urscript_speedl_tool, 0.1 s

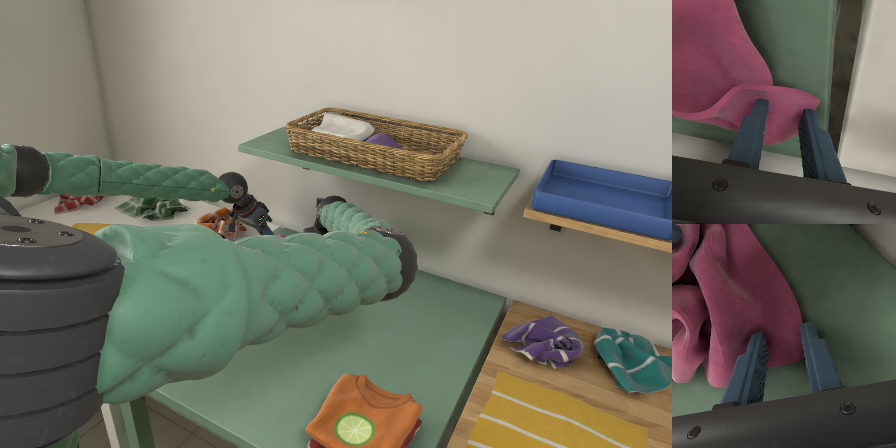R -42 739 1232, -26 85 45, 87 0 49, 29. L -177 736 1304, 46 87 19, -62 16 76, 27. Base. Camera 1558, 1 46 89, 100 -3 0

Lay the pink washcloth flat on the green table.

speedl(in_tool([0.000, 0.000, 0.000, 0.00, 0.00, 0.00]), a=5) # right
rq_move(188) # right
speedl(in_tool([0.000, 0.000, 0.000, 0.00, 0.00, 0.00]), a=5) # left
rq_move(192) # left
set_base([0.000, 0.000, 0.00])
